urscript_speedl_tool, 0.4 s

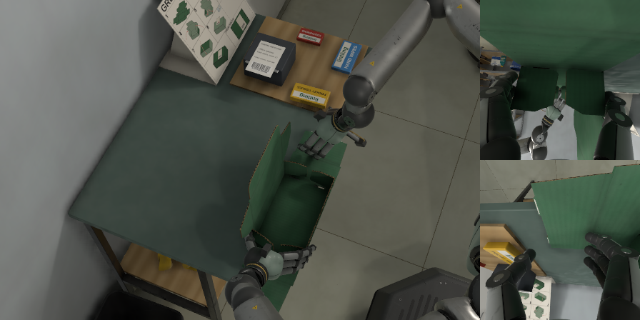R 128 1533 976, -38 87 30, -41 13 -90, 80, tips 0 -50 145, 23 47 146, 0 48 147, -23 48 147. L 19 1525 659, 36 57 74, -90 1 43, 126, tips 0 79 142, 23 -73 146, 0 -78 144, -23 -83 140. Base. Camera 2371, -4 86 51, 100 5 0

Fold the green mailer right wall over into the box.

speedl(in_tool([0.000, 0.000, 0.000, 0.00, 0.00, 0.00]), a=5) # right
rq_move(92) # right
set_thumb([0.000, 0.000, 0.000]) # right
set_index([0.000, 0.000, 0.000]) # right
set_middle([0.000, 0.000, 0.000]) # right
set_ring([0.000, 0.000, 0.000]) # right
speedl(in_tool([-0.013, 0.002, 0.010, -0.04, 0.00, -0.03]), a=5) # left
rq_move(9) # left
set_thumb([0.000, 0.007, -0.002]) # left
set_index([0.000, 0.005, 0.004]) # left
set_middle([0.000, 0.000, 0.002]) # left
set_ring([0.000, 0.008, 0.006]) # left
set_base([0.000, 0.000, 0.000])
